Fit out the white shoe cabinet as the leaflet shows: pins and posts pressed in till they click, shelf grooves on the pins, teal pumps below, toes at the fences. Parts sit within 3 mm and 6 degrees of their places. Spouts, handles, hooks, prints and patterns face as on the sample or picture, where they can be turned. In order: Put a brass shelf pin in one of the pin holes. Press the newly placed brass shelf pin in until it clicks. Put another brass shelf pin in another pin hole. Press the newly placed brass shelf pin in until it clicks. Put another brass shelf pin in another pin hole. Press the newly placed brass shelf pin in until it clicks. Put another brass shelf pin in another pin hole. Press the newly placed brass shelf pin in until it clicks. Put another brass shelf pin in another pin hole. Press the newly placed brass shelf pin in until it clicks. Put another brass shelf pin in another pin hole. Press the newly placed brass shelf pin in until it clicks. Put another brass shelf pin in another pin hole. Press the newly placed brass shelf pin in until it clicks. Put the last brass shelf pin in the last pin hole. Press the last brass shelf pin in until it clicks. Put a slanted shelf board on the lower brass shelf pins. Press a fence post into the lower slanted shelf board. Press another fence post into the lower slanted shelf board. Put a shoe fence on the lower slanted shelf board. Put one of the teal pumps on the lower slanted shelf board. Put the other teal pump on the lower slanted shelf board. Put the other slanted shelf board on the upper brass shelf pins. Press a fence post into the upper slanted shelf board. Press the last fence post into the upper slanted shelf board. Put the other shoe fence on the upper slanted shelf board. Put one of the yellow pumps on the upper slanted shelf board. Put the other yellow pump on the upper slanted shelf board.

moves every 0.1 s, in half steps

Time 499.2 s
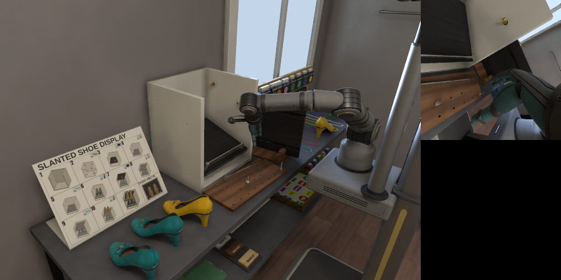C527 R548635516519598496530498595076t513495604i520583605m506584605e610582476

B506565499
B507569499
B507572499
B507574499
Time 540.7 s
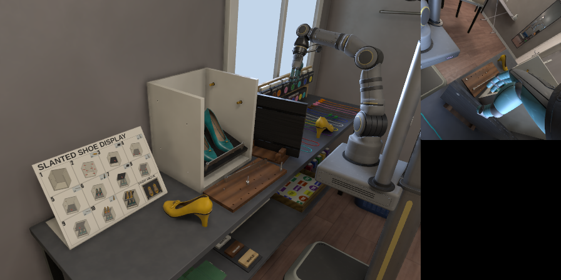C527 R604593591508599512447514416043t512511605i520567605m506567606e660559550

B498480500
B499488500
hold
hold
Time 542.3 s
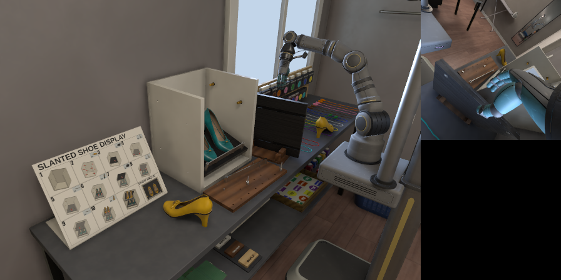C527 R589603599508599512447514416043t512511605i520567605m506567606e656567566

R441544520
R466542512
R485536506500500502500
R494524501
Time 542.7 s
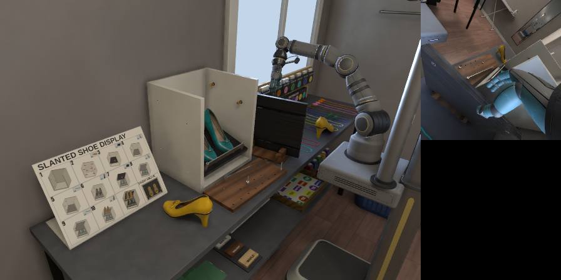C527 R583610601508599512447514416043t512511605i520567605m506567606e650573570

hold
R500504500
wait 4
R500500502
hold
hold
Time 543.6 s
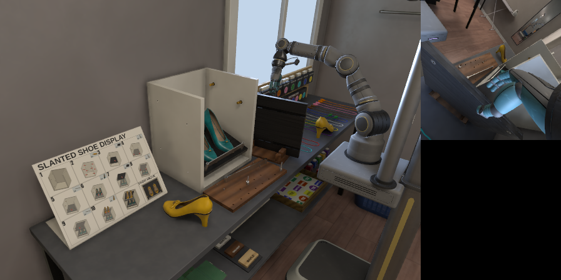C527 R583611601507599512447514416043t512511605i520567605m506567606e651572570

R500510502
R500522502
R500540500500502500500
R498554500
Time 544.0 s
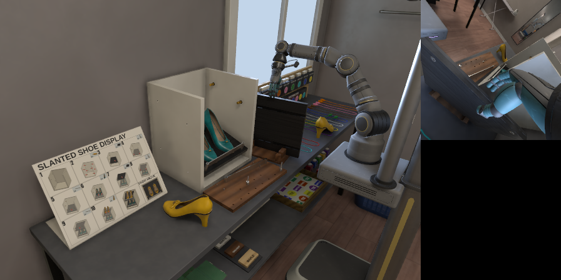C527 R583614601508599512447514417043t512511605i520567605m506567606e651572571

R500568500
R500578502
R500574502
R500562500
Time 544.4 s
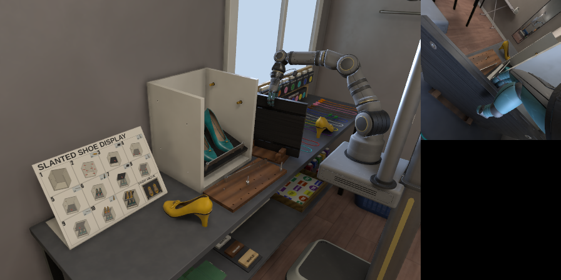C527 R583626601508599512446514417043t512511605i520567605m506567606e652573572

R500546500
R502534500
hold
hold
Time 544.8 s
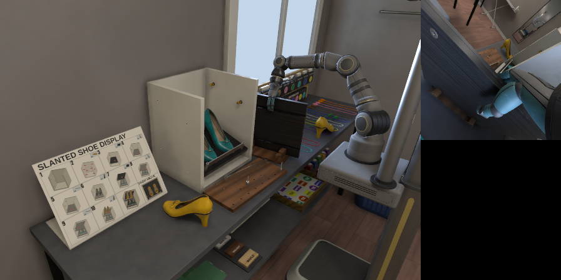C527 R583631601508599512446514417043t512511605i520567605m506567606e653573572

R500504500
Rt500503500i500497500m500497500
Rt500505500i500495500m500494500
Rt500505500i500495500
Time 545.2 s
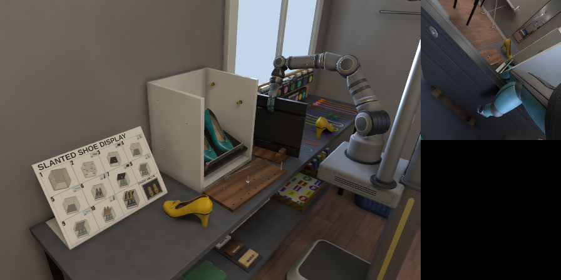C527 R583631601508599512446514417037t512514605i520564605m506563606e653573572

Rt500505500i500495500m500494500
Rt500504500i500495500m500494500
Rt500504500i500495500m500494500
Rt500504500i500495500m500494500
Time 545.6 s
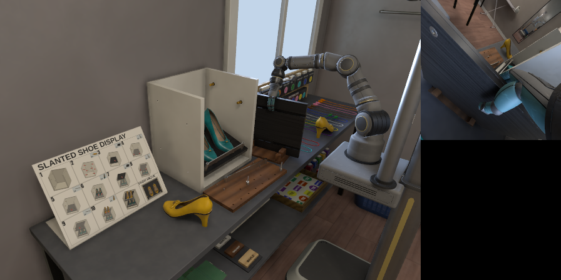C527 R583631601508599512446514417026t513519605i520558605m506556606e653573572

Rt500505500i500495500m500494500
Rt500505500i500495500m500494500
Rt500505500i500495500m500494500
Rt500505500i500495500m500494500
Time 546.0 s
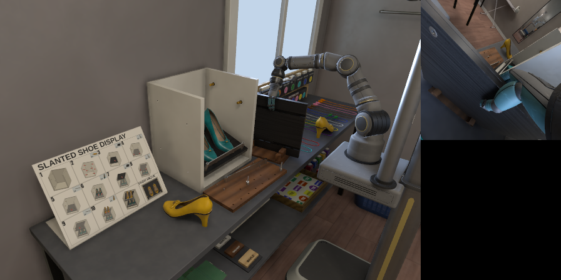C527 R583631601508599512446514417014t513524605i520552605m506549606e653573572

Rt500505500i500495500m500499499
Rt500501500i500498500m500498499
Rt502521492i498490496m499488494
Rt505539477i496480490m498479487
Rt509547462i495473484m497473481
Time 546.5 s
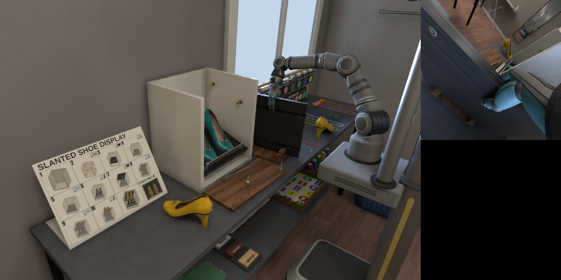C527 R583632601508599512446514417007t513528604i520549605m506547605e653573572

Rt509546463i495475485
Rt509546463i495475486m497473481
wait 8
R500494500
hold
hold
R500488500
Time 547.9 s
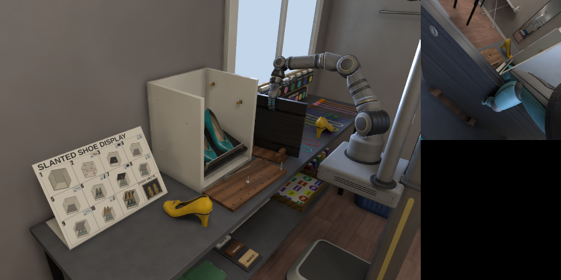C527 R583632601507599512446514417006t513529604i520548605m506547605e653573572

R500480500
R500470500
R502460500
R503446497
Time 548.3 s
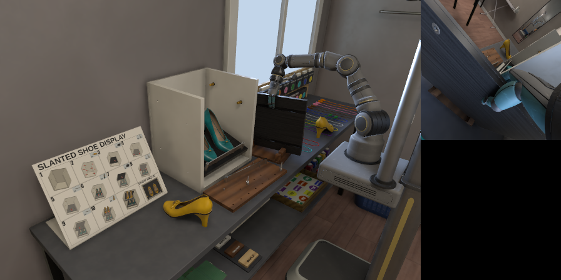C527 R583629601507599512446514417006t513529604i520548605m506547605e653573572

R506428492502498500500
R523420476503490497500
R543416455507480496500
R563420434511470493500
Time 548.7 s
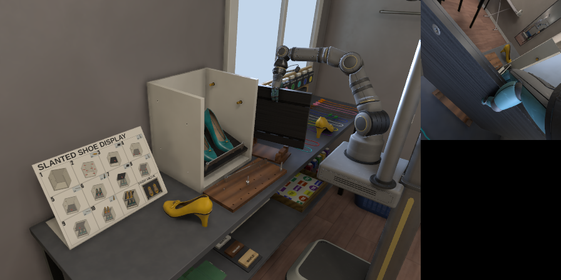C527 R586618598508599514451516414006t513529604i520548605m506547605e654570569

R576424419513462493500
R580428410515458492500
R579434408515456492500
R575438407515456494500
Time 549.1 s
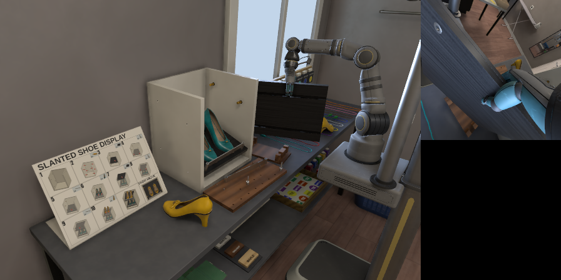C527 R598607585507597524472525407006t513529604i520548605m506547605e661560554

R567444407513456495500
R553450410514456497500
R539454413514454497500
R522458417514454497500
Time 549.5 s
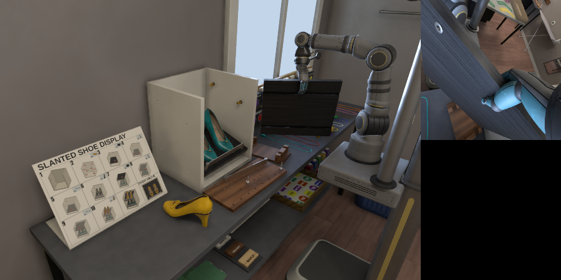C527 R606600571501595532494532405006t513529604i520548605m506548605e663555534

R504460421512454499500
R482462422515456501500
R464460424517456502500
R447454424521458503500e496502484
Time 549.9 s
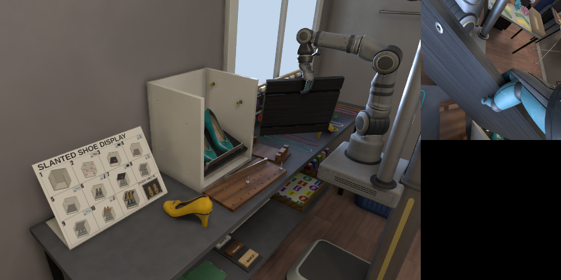C527 R603595559493592539517539410006t514529604i520548605m506548605e664555524

R435446425524460505500e493500504
R431442426528464508500e491500516
R431440426531468511500
R437444424534470515500
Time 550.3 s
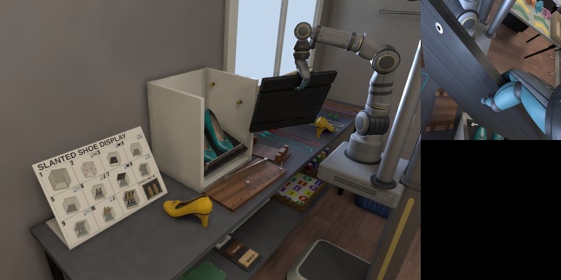C527 R592587548481585549532552421006t514529604i520548605m506548605e662555526

R445448422535472517500t507545464m497472480
R453454421536474520500
R461460419536476522500
R466466417538478524500
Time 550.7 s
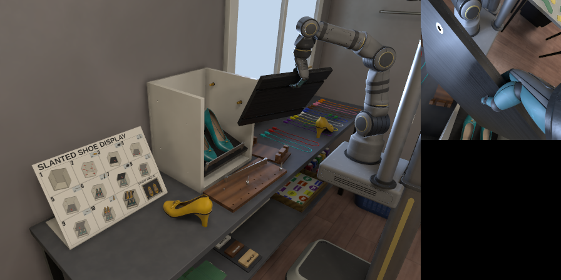C527 R584581536466573560536569437006t513529604i520548605m505548605e661555532

R473472418538478524500
R479476417536478524500
R483480418537478526500
R487482417537480528500
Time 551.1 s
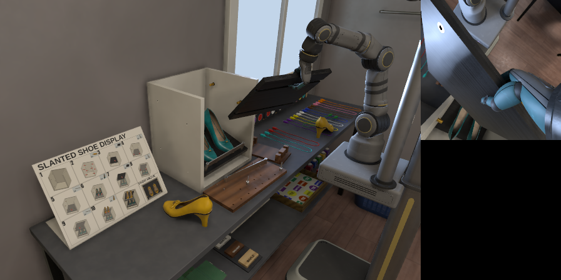C527 R579578523451556567533583455006t513529604i520549605m505548606e659555532

R489486418535480529500
R490488420535480529500
R490490422534480531500
R491490426533480529500
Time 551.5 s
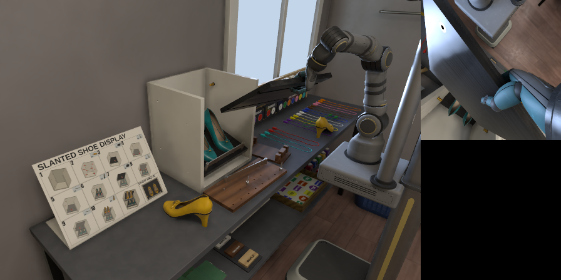C527 R577576511437536569524593473007t514530604i520549605m505548606e657556530

R492490430532482530500
R493492442527484527500
R493494454522486524500
R492494467517490521500
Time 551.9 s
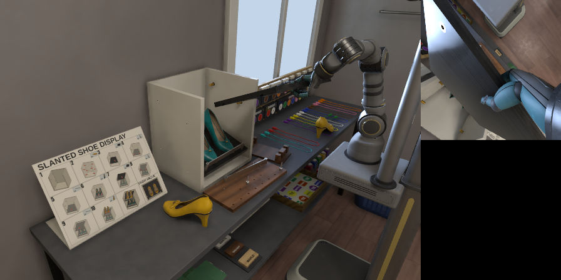C527 R575575502428520567515598486007t514530604i520549605m505548606e654556529

R493494479514492517500
R489494490
R490494500511496510500
R493494504
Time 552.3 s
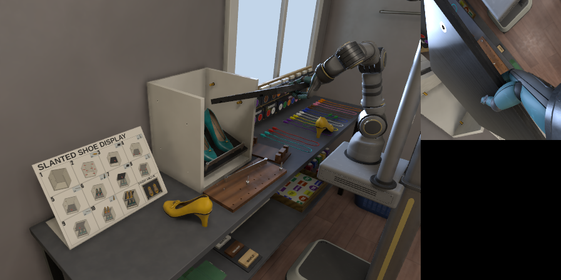C527 R573575499425514565510599491007t514530604i520549605m505548606e652557528

R495494505508498508500t506545465m497471479
R501494504508500508500
hold
hold
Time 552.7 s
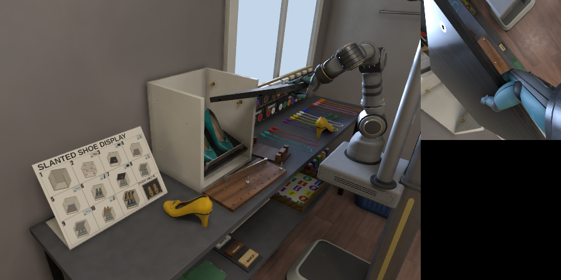C527 R572575499425512565509599492007t514530604i520549605m505548606e652557528

hold
R501496504505500505500
hold
R500496502507498504500
R502494501507496503500
R502494501508494500500
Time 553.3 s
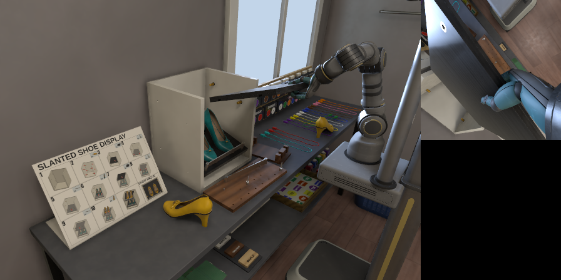C527 R572575499425511565509599494007t514530604i520549605m505548606e652557528

R502494501508494500500
R500494502510494500500
R500496502510492498500
R500496502510492498500
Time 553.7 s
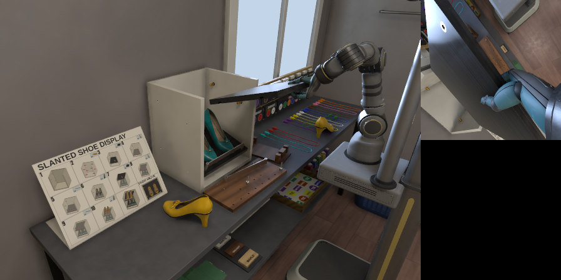C527 R572575499423512562512599496007t514530604i520549605m505548606e652557528

R502494501510492498500
R502494501508494500500t505544465
hold
hold
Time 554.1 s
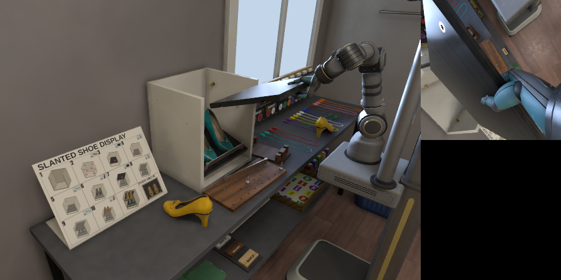C527 R572575499421513560515599499007t513530604i520549605m505548606e652557528

hold
hold
hold
R503496503
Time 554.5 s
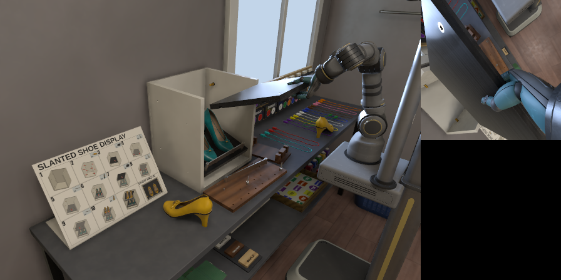C527 R572575499421513560515599499007t513530604i520549605m505548606e652557528

R503496505
hold
hold
hold
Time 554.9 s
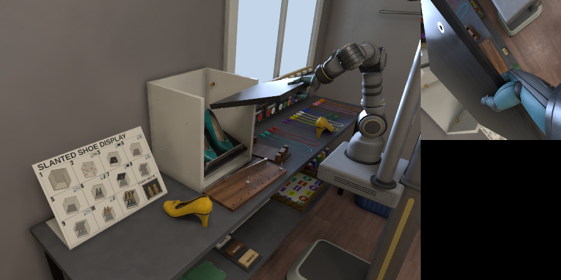C527 R572575499421513560515599499007t513530604i520549605m505548606e653557528

hold
R502494501501502506500
R500494502499502506500
R496494507
R489494513501502506500
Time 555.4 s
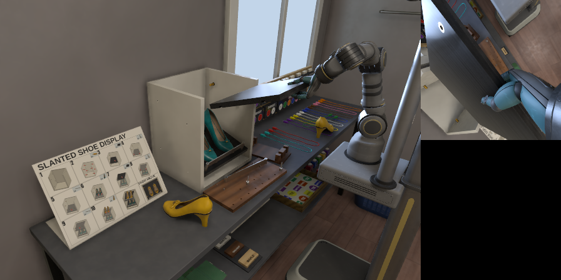C527 R572575499421513560515599498007t513530604i520549605m505548606e652557529

R482494521t505544466
R475494526
R465494537
R455494545
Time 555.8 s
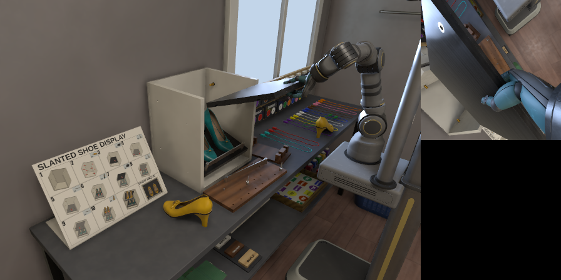C527 R568575502421514560515599497007t513530604i520549605m505548606e651557530

R440494559
R426494571e459516526
R414494582e450520530
R409494587e445524529
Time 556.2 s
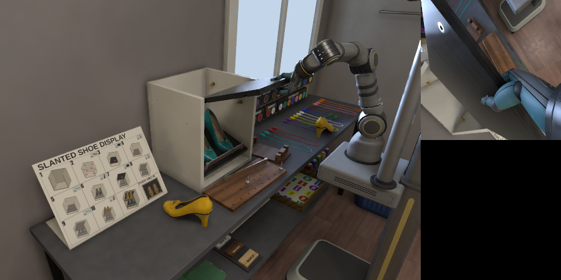C527 R557575512422514560515599497007t513530604i520549605m505548606e645559533

R407496587e446526523
R407498587506500509500e447528519
R407508585509500512500e451528518
R409518585512500516500e457526518
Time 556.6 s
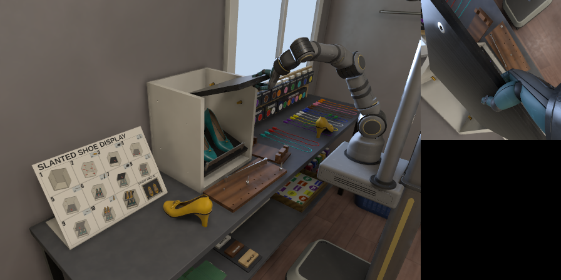C527 R542575525422513561514599497007t513530604i520549605m505548606e637564537

R408528583514498517500e461526517
R412536582517498521500
R416546579522498524500
R421556574523500528500
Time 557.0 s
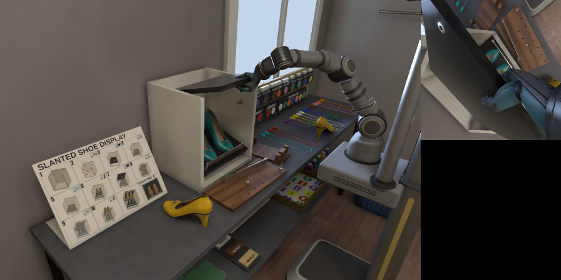C527 R528581538421503561507600504007t513530604i520549605m505548606e631569540

R431562563525500527500
R442564552523500528500
R460560538522498524500
R475552524520498522500
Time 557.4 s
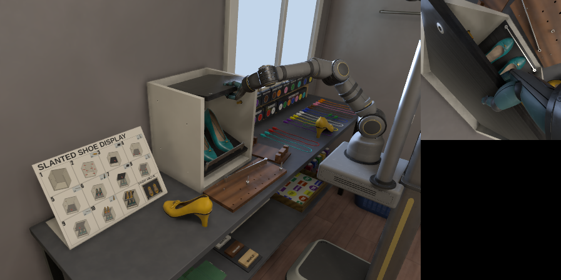C527 R518591547422488561496599514007t513530604i520549605m505549606e627573542

R485542516515498519500
R492534508512500516500
R495526505509500512500t504544467m497470478
R497524505508500508500
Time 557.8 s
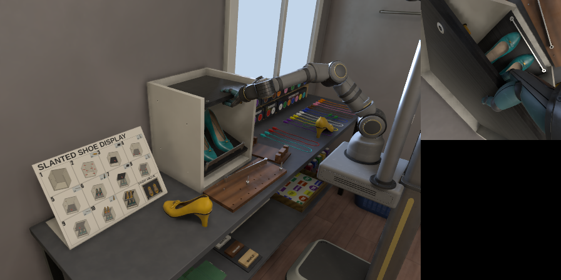C527 R515598549422480560489598519007t513530604i520549605m505549606e625574543

R499524504
R499528506
R497538507e488516509
R496546507e484520510
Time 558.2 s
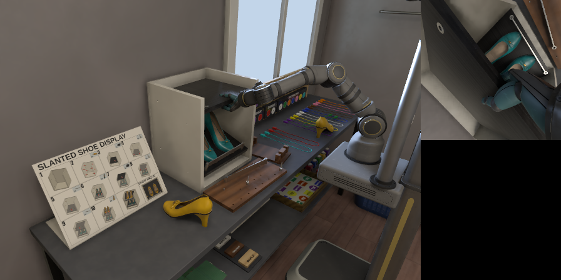C527 R515603550422479559489597520007t513530604i520549605m505548606e624575543

R496552507e481522508
R494556510e483520506
R496552509e484518504
R496544509e486516503
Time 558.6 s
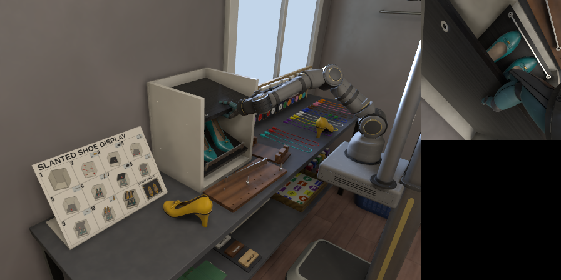C527 R514611550423476559486597521006t512529604i520548604m505547605e622578545

R496534507m497473480e490514500
R497528507
R497522505
R499516504
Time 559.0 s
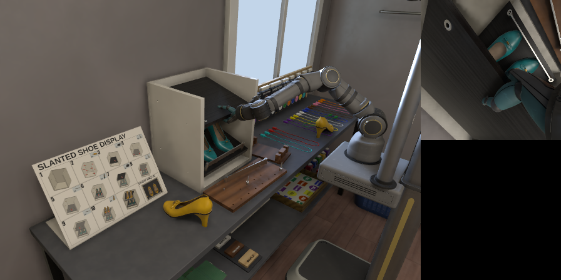C527 R513616551423475559485596522006t511529604i520548604m505546605e620580545

hold
Rt506545466i495477487m497474481
hold
hold
R502508501494502491500t501528487i498488495m499486492
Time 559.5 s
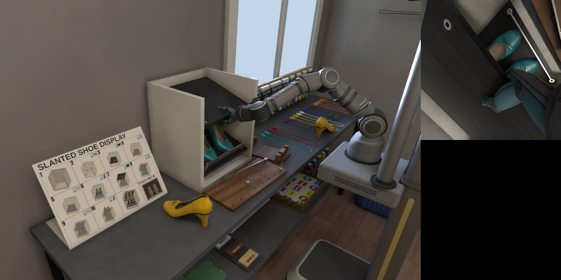C527 R513617551423474558485596522006t511528604i520547604m505545604e620580545

Rt500501500i500500501m500500501
Rt500499500i499501500m500501500
Ri499502500m501502500
R502502501t500501499i500502499m501503499
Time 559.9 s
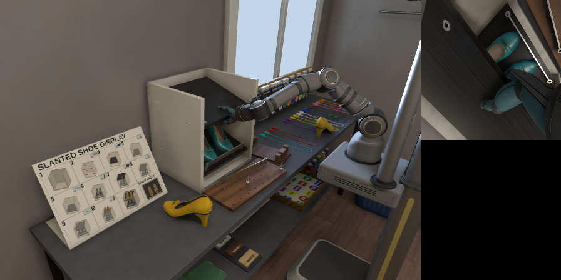C527 R513618551423478559488597520013t511522605i520549604m505546605e620581545

Rt500501499i500503500m500503500
Rt501497499i500510501m500512500
Rt501491499i500515501m500516500
Rt502491500i500511501
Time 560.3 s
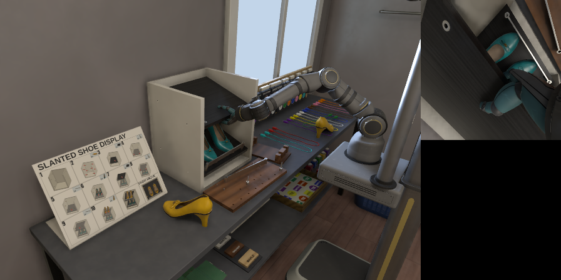C527 R513618551423479560489597520026t512519604i520558605m505557605e620581545

Rt501495500i500505500m500507500
Rt500499501
Rt500501501
hold
Rt500501500
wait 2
R506500499
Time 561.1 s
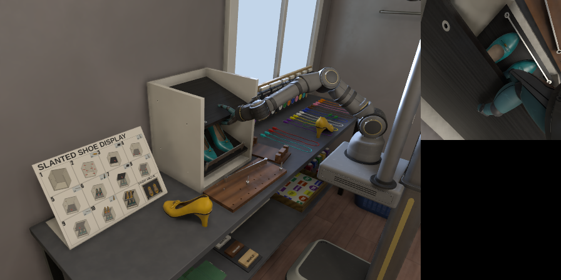C527 R513618551423479560489597520036t513515605i520563605m505564605e620581545

R513504493
R521508485
R531510476
R543516465
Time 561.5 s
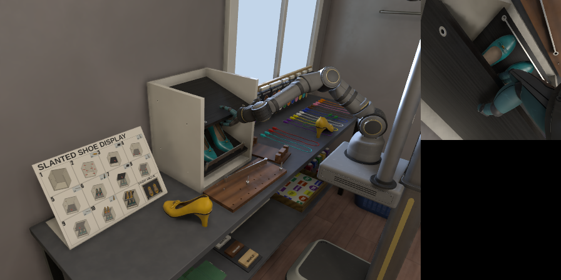C527 R515620549423479560489597520036t513515605i520563605m505564605e621579545

R560524451
R578530447494502499500t500505500i500496500m500496500
R596530453484508500500e534464498
R608538471473516498500t500505500i500496500m500496500
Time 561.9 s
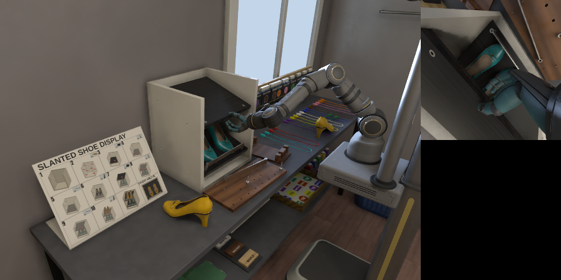C527 R526624541423480561489598518031t513518605i520560605m505561605e624575543

R613554490462522496500t500501499i500501500m500500501
R612568503456524496500t501514497i499494499m500494499
R609576510454526494500t500501500i500498500m500498500
R606576512452526495500t501512497i500494499m500494498
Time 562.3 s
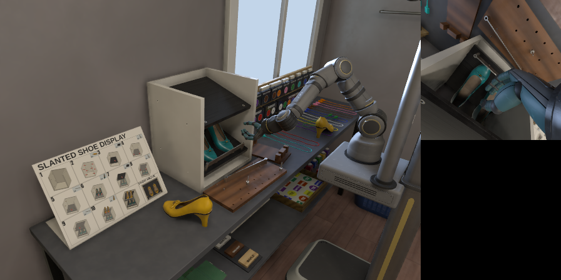C527 R543633540430495571491600498018t513526603i519556605m505557605e631570545

R600574514452528495500t499495501i501501501m500501501
R592568516452528495500e540482523
R584560515454528494500m500502501e539484526
R573552516453528492500i500501500
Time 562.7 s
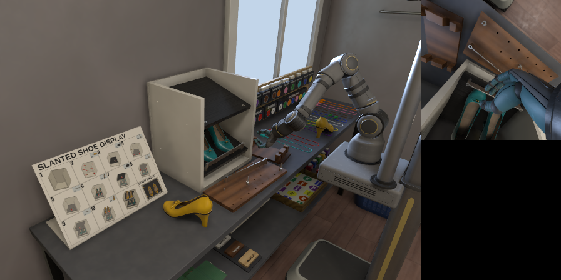C527 R558645543441516579492596474023t513522604i520557606m505557605e637566548

R563542516453528492500
R551532517454528494500
R543522517454528494500
R533514519454528494500
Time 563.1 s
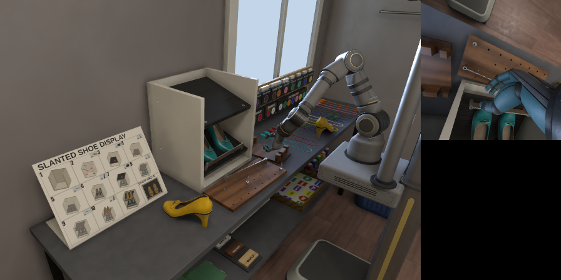C527 R568652545454538580489587453024t512521604i520557605m505557605e644564552

R525510519454528494500
R518508516454530496500
R514508515454530496500
R511510514454530496500
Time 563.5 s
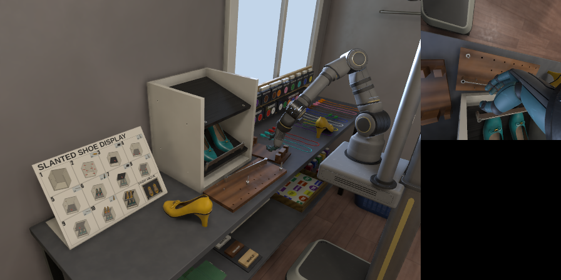C527 R572654547467558575483574435024t512521604i520557605m505558605e648564557

R511512512454528496500
R511516510454528496500
R512520509454528496500
R516522507456530496500
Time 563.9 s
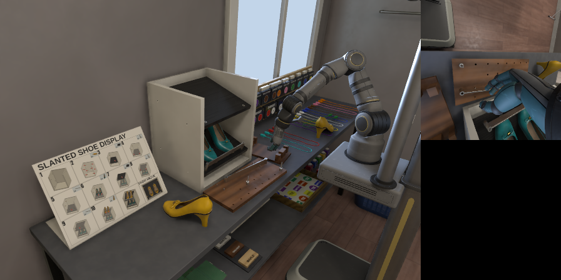C527 R574657548480576562473557422024t512521604i520557605m505558605e651568565

R518524506456530498500
R521524503456530498500e528538557
R524524505454530498500e534542558
R527524502454530498500e538544557
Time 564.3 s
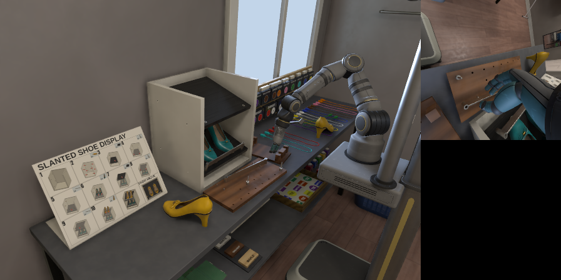C527 R577661548489589545461538416024t512521604i520557605m505558605e655573573

R529522501454530498500
R533522501456530498500
R535522500456530498500
R537524500458530497500
